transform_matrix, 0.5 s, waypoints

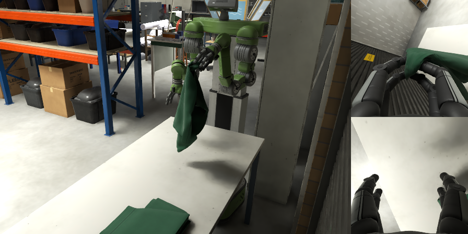R 375 -101 1016, 0 0 -100, 0 100 0, 126, tips 18 -74 147, 18 74 147, -18 74 147, -18 -74 147. L 559 172 1357, 93 0 -37, -33 -46 -83, 1, tips 18 10 144, 18 -7 144, -18 -9 144, -18 7 143. Base. Camera 1730 977 1702, -71 -57 -41, -63 78 1
right matrix: -1.000 0.000 -0.002 0.375 0.000 1.000 0.000 -0.101 0.002 0.000 -1.000 1.016; gripper: 0.126; thumb: 0.018 -0.074 0.147; index: 0.018 0.074 0.147; middle: -0.018 0.074 0.147; ring: -0.018 -0.074 0.147
left matrix: 0.168 -0.330 0.929 0.559 -0.890 -0.457 -0.001 0.172 0.425 -0.826 -0.370 1.357; gripper: 0.001; thumb: 0.018 0.010 0.144; index: 0.018 -0.007 0.144; middle: -0.018 -0.009 0.144; ring: -0.018 0.007 0.143
base: 0.000 0.000 0.000

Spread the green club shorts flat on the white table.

right matrix: -1.000 0.000 -0.001 0.375 0.000 1.000 0.000 -0.101 0.001 0.000 -1.000 1.016
left matrix: 0.167 -0.329 0.930 0.559 -0.889 -0.459 -0.002 0.171 0.427 -0.825 -0.369 1.357; gripper: 0.000; thumb: 0.018 -0.013 0.130; index: 0.018 0.027 0.121; middle: -0.018 0.025 0.122; ring: -0.018 -0.025 0.122
